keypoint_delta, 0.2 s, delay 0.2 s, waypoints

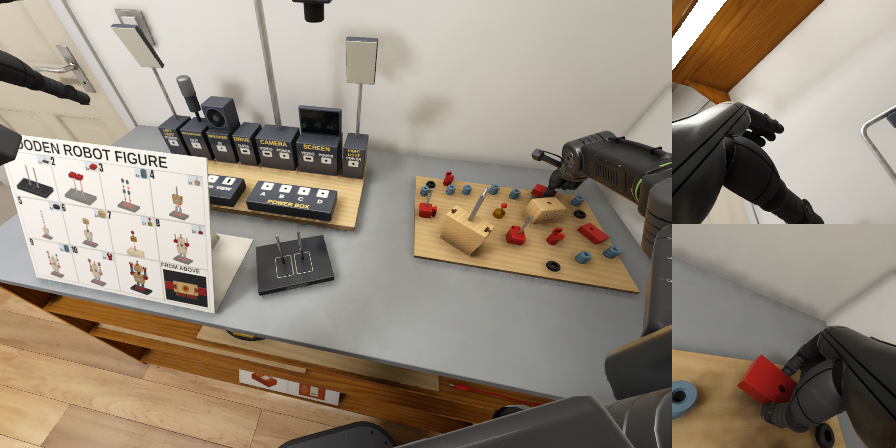R 570 483 546, 0 100 0, 72 0 70, 15, tips 13 20 104, 12 59 105, 5 37 57, -8 33 51, -18 33 46. L -297 88 333, 15 41 90, 9 90 -42, 81, tips 13 10 103, 18 -89 104, 3 -90 105, -11 -90 102, -24 -88 86. Base. Head -12 48. Camera 1349, 0 74 67, 100 0 0

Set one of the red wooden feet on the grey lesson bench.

R488407487513500508489500491t502520494i503481494m500500497r500500498l501501498 L499500500 B500500500
